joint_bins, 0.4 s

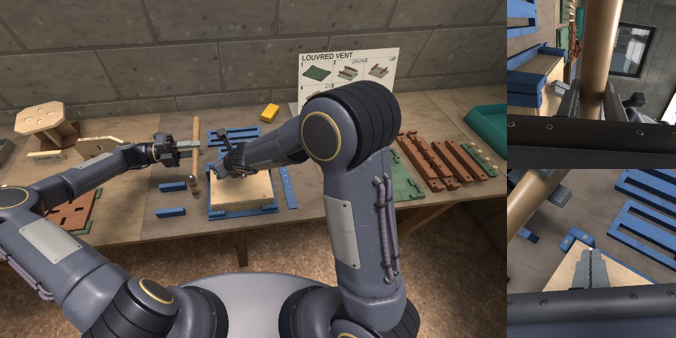R joints -42 50 -14 103 127 2 41, 508 113 96, 47 44 -76, 68 -73 0, 1. L joints 55 67 51 79 25 68 -25, 539 182 151, 13 -99 1, 5 2 100, 28. Torso joints 515. Base. Head 0 53. Camera 47 2 700, 60 0 -80, 0 -100 0

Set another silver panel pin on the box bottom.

120 132 117 130 132 139 129 10 128 128 128 128 128 128 128 1 128 128 128 128 128 128
